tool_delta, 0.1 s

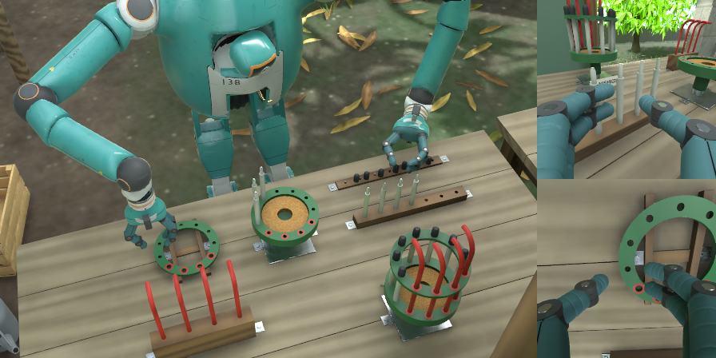R -312 1195 846, 1 100 -1, 96 0 28, 37, tips 0 -28 146, 12 27 147, -12 27 147. L 289 1158 1039, -33 7 -94, -94 1 33, 25, tips 0 22 145, 12 -20 146, -12 -21 147. Base. Camera 1273, -3 76 65, 100 4 0

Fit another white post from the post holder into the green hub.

R500500500500500500501t500500500i500500500m500500500 L483465499501500500499t500500500i500500500m500500500
